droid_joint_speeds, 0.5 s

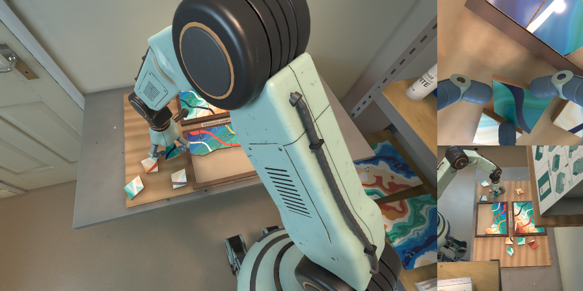R joints -33 34 102 -8 37 -145, 407 277 56, 1 0 -100, -100 -7 -1, 43, tips 0 -27 133, 28 13 135, -28 13 135. Torso joints 274. Base. Camera 37 195 685, 47 -11 -87, -23 -97 0

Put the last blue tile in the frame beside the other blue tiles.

[0.11, -0.21, 0.37, 0.01, -0.16, 1.60, 0.80, 0.000, 0.000, 0.000, 0.000, 0.000, 0.000, 0.000, 0.000, 0.000, 0.000, 0.000, 0.000, 0.000]
